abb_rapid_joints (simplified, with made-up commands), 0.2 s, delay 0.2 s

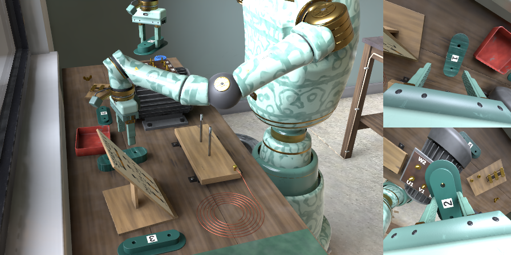R joints 123 58 -111 116 132 -101 37, 440 -274 266, 0 0 -100, 77 -64 0, 46. L joints 70 6 -54 59 91 -123 -86, 591 80 113, -1 0 -100, 19 -98 0, 76. Torso joints 294. Base. Camera 703 1112 716, -25 -83 -49, -96 29 0
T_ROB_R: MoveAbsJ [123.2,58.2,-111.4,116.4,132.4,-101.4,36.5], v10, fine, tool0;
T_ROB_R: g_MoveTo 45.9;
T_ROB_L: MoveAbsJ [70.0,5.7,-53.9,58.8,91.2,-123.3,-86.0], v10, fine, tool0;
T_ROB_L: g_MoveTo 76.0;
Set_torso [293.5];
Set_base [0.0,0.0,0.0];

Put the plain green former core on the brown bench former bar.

T_ROB_R: MoveAbsJ [123.3,58.2,-111.4,116.4,132.5,-101.4,36.5], v10, fine, tool0;
T_ROB_R: g_MoveTo 35.7;
T_ROB_L: MoveAbsJ [71.5,1.0,-54.3,51.2,86.3,-117.7,-92.0], v200, fine, tool0;
Set_base [0.0,-0.1,0.0];
